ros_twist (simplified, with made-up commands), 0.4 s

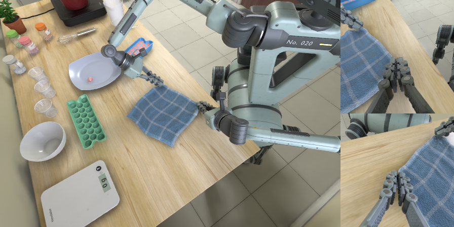R 142 -494 781, -9 72 -69, 99 10 -2, 4. L 238 -296 778, -70 -42 -58, -53 85 2, 1. Camera 645 -344 1378, -50 -10 -86, -16 99 -2

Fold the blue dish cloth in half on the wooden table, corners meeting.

right_twist: {linear: {x: 0.051, y: -0.036, z: 0.089}, angular: {x: 0.05, y: 0.31, z: -0.50}}
right_gripper: {position: 0.006}
left_twist: {linear: {x: 0.058, y: -0.019, z: 0.089}, angular: {x: 0.25, y: 0.24, z: 0.45}}
left_gripper: {position: 0.000}
